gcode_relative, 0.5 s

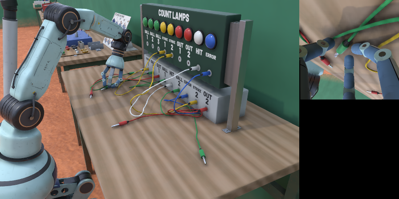R 377 192 18, -39 -19 -90, 53 -84 -5, 27, tips 0 -35 146, 11 7 146, -14 8 146. Base. Camera 113 -923 473, 35 83 -43, 91 -41 -3

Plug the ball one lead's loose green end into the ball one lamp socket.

G91 G1 X0.7 Y-2.6 Z-1.3 A0.0 B0.0 C0.0 S15.0
M100 (thumb) 0.0 5.8 0.0
M100 (index) -7.7 -4.3 0.3
M100 (middle) 5.2 -3.2 0.1
